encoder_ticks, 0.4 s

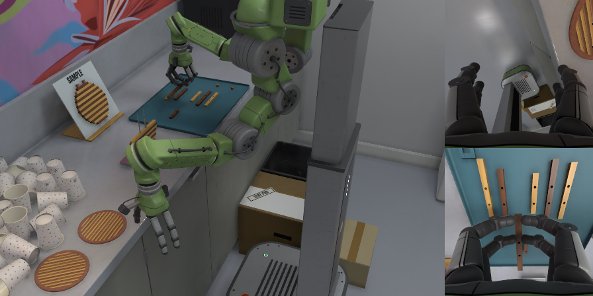R joints 4 1 71 36 127 137 -57, 559 -236 81, 1 -1 -100, -100 0 -1, 6, tips 18 -12 130, 18 11 130, -18 11 131, -18 -12 131. L joints 62 -28 73 67 122 146 -150, 251 517 43, 0 0 -100, 87 -50 0, 126, tips 18 74 147, 18 -74 147, -18 -74 147, -18 74 147. Torso joints 773. Base. Camera -308 1288 940, 34 -75 -56, -92 -40 -3
2099,2064,2851,2459,3499,3609,1405,6,18,-12,130,18,11,130,-18,11,131,-18,-12,131,2754,1728,2876,2809,3435,3704,340,126,18,74,147,18,-74,147,-18,-74,147,-18,74,147,773,0,0,2048

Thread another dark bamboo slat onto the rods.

1968,2096,2907,2418,3420,3718,1455,0,18,-1,123,18,-6,119,-18,-6,120,-18,6,119,2755,1729,2876,2809,3436,3704,340,126,18,74,147,18,-74,147,-18,-74,147,-18,74,147,773,0,0,2048
